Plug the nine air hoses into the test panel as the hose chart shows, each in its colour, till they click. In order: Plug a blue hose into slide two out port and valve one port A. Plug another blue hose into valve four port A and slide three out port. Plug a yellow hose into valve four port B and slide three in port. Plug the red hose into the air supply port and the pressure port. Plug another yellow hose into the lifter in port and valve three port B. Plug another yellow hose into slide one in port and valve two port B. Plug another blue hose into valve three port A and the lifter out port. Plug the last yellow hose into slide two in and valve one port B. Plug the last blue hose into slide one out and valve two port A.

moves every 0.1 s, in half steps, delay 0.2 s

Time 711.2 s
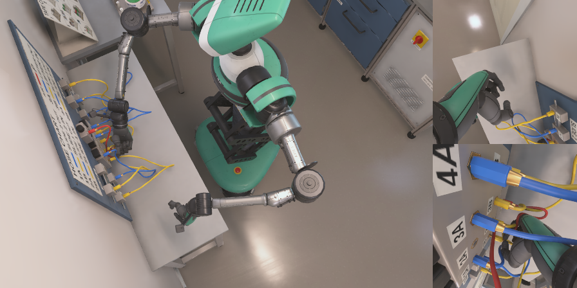C568 R394825361504520402486597520000t515538607i519553610m506545562r489543555l478542551e417757478 L455810306424551542473418551013t518473607i518433608m506456574r490460566l479461560e567756314

R472478510
R473478507
R474480504
hold
hold
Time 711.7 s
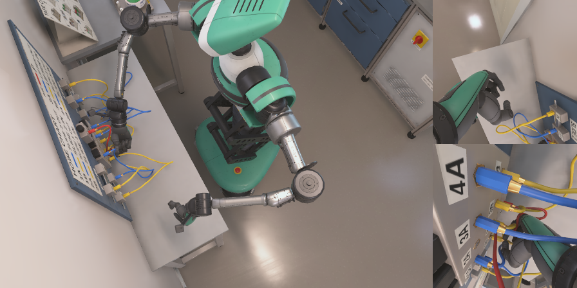C568 R393824362504520402486597520000t515538607i519554610m506545562r489543555l478542551e417757479 L455810306424551542473418551013t518473607i518433608m506456574r490460566l479461560e567756314

hold
R472480501
R471480499
R468480496
R465480495
R464480496
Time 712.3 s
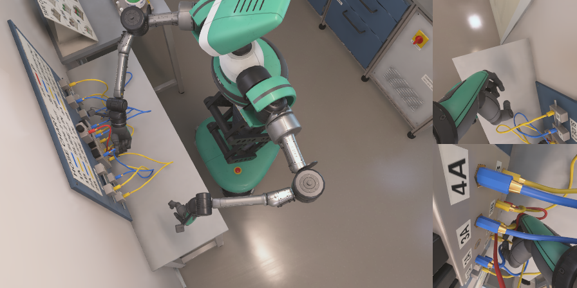C568 R393824362504521402486597520000t515538607i519554610m506545562r489543555l478542551e417757478 L455810306424551541473418551013t518473607i518433608m506456574r490460566l479461560e567756314

R461480494
hold
hold
hold
R461478494
R459478491
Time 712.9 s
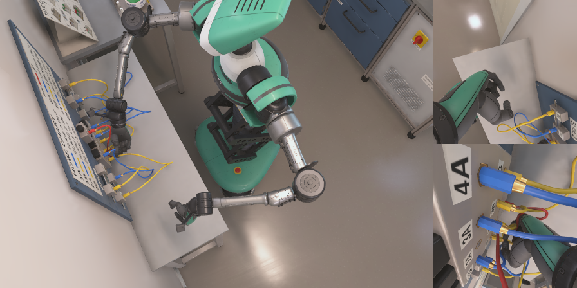C568 R393824362504521402486597520000t515538607i519554610m506545562r489543555l478542551e417758478 L455810306424551541473418551013t518473607i518433608m506456574r490460566l479461560e567756314

hold
R457478490
hold
hold
hold
hold
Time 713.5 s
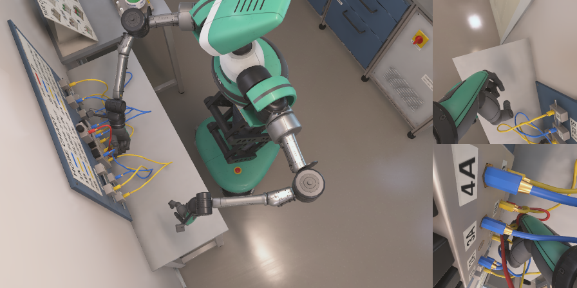C568 R392824361504520402486597520000t515538607i518554610m506545562r489543555l478542551e417758477 L455810306424551541473418551013t518473607i518433608m506456574r490460566l479461560e567756314

hold
R468478496
R476478499
R484480502
R490480506
R492480506
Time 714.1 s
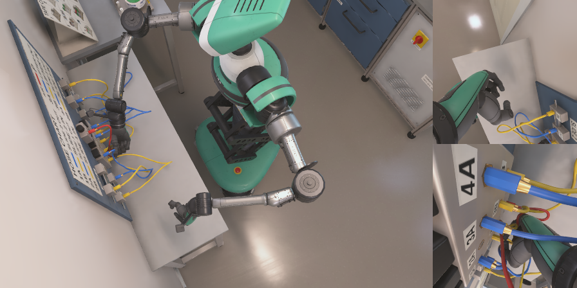C568 R392824361504520402486597519000t515538607i518554610m506545562r489543555l478542551e417758478 L454811305425551542473418551013t518473607i518433608m506456574r490460566l479461560e567756314

Rt506523483i506475479
hold
hold
hold
R489484505i506476480r500500501
R491486504t506518487i505480484m500500502r500499502l500499501
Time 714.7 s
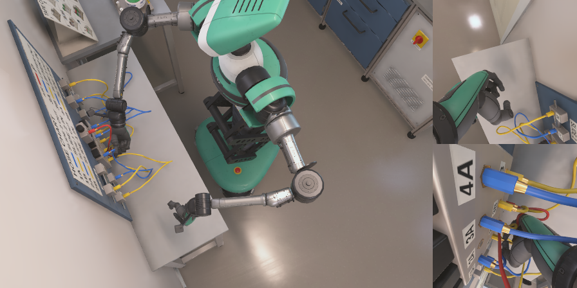C568 R392823361504520402486597519000t515539607i518554610m506545562r489543555l478542551e417757478 L454811306425551542473418551013t518473607i518433608m506456574r490460566l479461560e567756314

R493488503t504505495i502495493m500498506r501498506l501498505
R498488505t503493500i499508497m500497508r500498508l501499506
R506492508t503490501i499510498m500499508r500498507l501498507
R514494514t503488502i499510499m500500505r500499505
R522498517t503490501i499506499m500501503r500500502
R531498522t504492500m500500502r500500501l500500501e500476515
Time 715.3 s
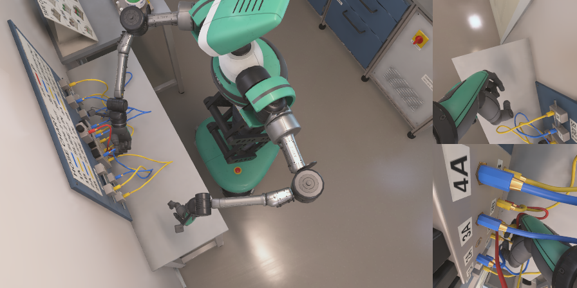C568 R394823362503520402485597519003t515535606i518563608m507543571r490540564l479539558e417756479 L454811306425551542473418551013t518473607i518433608m506456574r490460566l479461560e567756314

R536496530t503493500
R539494538i500500501
R533494543t499502500i500499500
R526490541t498504500i500498500
R514494529t498505500i500498500
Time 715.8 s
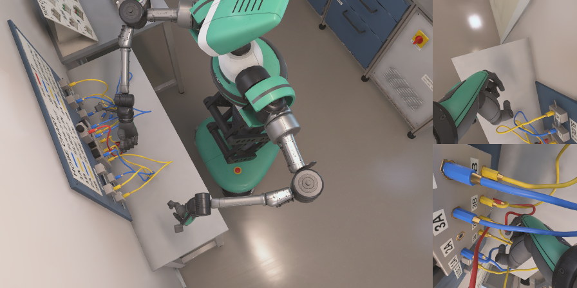C568 R402823369504520402485597519015t520525606i517567607m506543574r490540566l478539559e417751485 L454811306425551542473418551013t518473607i518433608m506456574r490460566l479461560e567756314

hold
Ri500499500
Ri500499500
hold
hold
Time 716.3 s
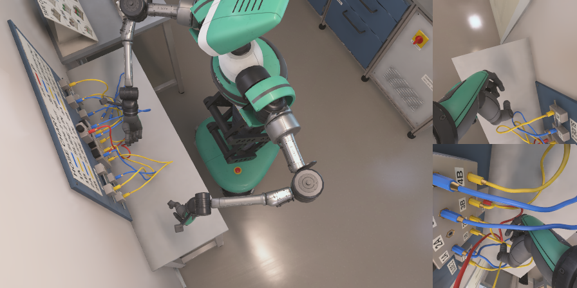C568 R404822373504520402485597519008t517531606i518565607m507543574r490540566l478539559e418750489 L454811306425551542473418551013t518473607i518433608m506456574r490460566l479461560e567756314

R511472515t500501500i500498500
R524444531t500501499i500498499
R532412547500498500500t501506497i501494497m500500498r500500498l500500498e518456564
R537402554503498501500t500501500i500499500m500501500r500500501l501500500
R527428539t501504499i501496499m500500499r500500499l501500499
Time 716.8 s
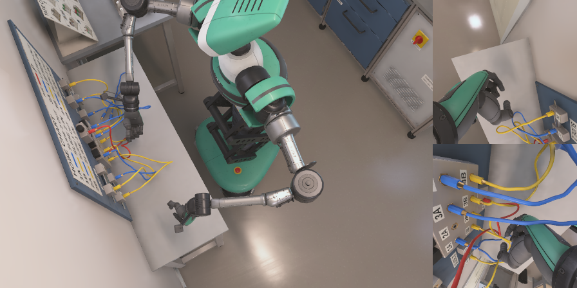C568 R408813379504520402485597519005t517533605i518562606m507543573r490540565l478539559e419745497 L454811306425551542473418551013t518473607i518433608m506456574r490460566l479461560e567756314

Rt500498501i500500501m500500501r500500501l500500501
Rt500498501i500501501m500500501l500500501
R498500496
hold
hold
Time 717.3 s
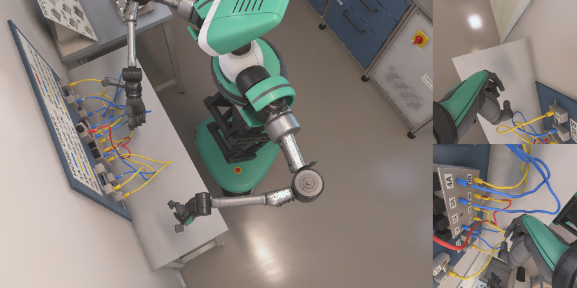C568 R411804383505521402484597520005t518533606i518561607m507543574r490540566l479539560e422741503 L454811306425551542473418551013t518473607i518433608m506456574r490460566l479461560e567756314

hold
R501498502
R501498502
hold
hold
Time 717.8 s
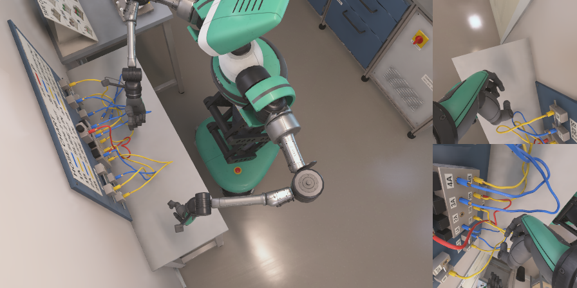C568 R411804383505521402484597520005t518532606i518561607m507543574r490540566l479539560e422741503 L454811306425551542473418551013t518473607i518433608m506456574r490460566l479461560e567756314

R501498502
R503496503
R505492507
R505490507501500502500
R504490509
R504490509503498501500
